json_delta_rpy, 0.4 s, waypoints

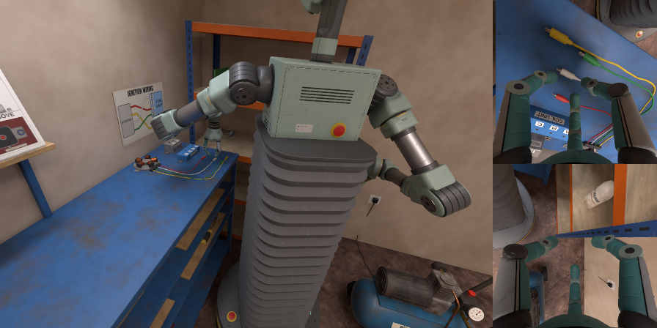R 200 -316 838, 55 25 -80, 64 -74 21, 59, tips 0 -38 146, 32 19 147, -32 19 147. L 401 313 896, 2 0 -100, -81 -58 -1, 35, tips 0 19 147, 33 -19 146, -17 -10 147. Base. Camera -654 284 1427, 87 -12 -48, -9 -99 9

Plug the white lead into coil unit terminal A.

{"right": {"position": {"x": 0.1, "y": 0.1, "z": 0.0}, "thumb": {"thumb_x": 0.0, "thumb_y": -0.8, "thumb_z": 0.8}, "index": {"index_x": 0.0, "index_y": 0.6, "index_z": 0.1}, "middle": {"middle_x": -1.1, "middle_y": 0.4, "middle_z": -0.1}}, "left": {"position": {"x": -1.5, "y": -0.6, "z": -15.7}, "thumb": {"thumb_x": 0.0, "thumb_y": -0.1, "thumb_z": 0.0}, "index": {"index_x": -0.2, "index_y": 0.5, "index_z": 0.1}, "middle": {"middle_x": -0.2, "middle_y": 0.2, "middle_z": -0.5}}, "base": {"forward": -0.2, "left": 0.0, "turn_left": 0.0}}
